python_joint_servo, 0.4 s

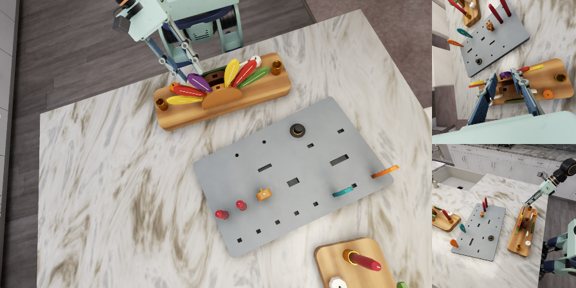R joints 105 47 106 136 -43 34 27, 432 -19 217, 47 33 -81, 7 -94 -34, 39. Torso joints 437. Camera 811 76 700, -33 -11 -94, 16 97 -17
arm.servo_j([1.833, 0.813, 1.845, 2.380, -0.747, 0.586, 0.463])
arm.gripper.move(0.039)
torso.move(0.437)

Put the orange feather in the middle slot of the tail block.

arm.servo_j([1.762, 0.771, 1.975, 2.204, -0.659, 0.763, 0.484])
arm.gripper.move(0.043)
torso.move(0.438)
